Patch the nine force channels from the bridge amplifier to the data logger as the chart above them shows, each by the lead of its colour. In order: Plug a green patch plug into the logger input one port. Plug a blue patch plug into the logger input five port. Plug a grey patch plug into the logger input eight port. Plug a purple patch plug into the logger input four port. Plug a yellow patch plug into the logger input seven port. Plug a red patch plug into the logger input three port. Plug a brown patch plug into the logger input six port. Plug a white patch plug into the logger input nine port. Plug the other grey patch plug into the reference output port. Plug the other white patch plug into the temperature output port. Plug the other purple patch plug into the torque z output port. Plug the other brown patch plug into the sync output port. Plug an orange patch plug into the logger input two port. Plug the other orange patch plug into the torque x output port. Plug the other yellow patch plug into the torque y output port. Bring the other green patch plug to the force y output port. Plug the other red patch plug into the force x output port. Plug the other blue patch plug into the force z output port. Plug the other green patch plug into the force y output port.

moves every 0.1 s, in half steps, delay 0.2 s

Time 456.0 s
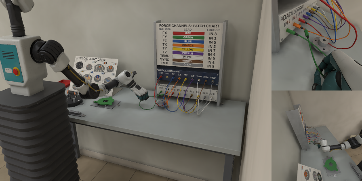C521 R508675651511597523590500456000t516541606i519550608m507545563r490543556l478542551e427632589

R482488500500472500500
R482488498500470500500
R482490498500470500500
R482490496500470500500
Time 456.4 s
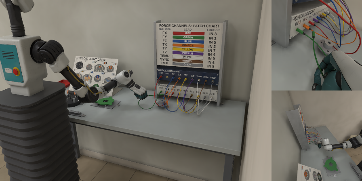C521 R505674651507597524596500472000t516541606i519550608m507545563r490543556l478542551e426634585

R480490496502470500500
R479490494502470500500
R479492494500470500500
R477494492500470500500
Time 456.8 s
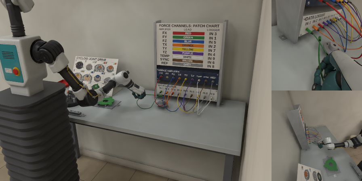C521 R502672650502597526600500492000t516541606i519550608m507545563r490543556l478542551e426636578

R475496490500472500500
R475498488500472500500
R475498486500470500500
R474500484500470500500
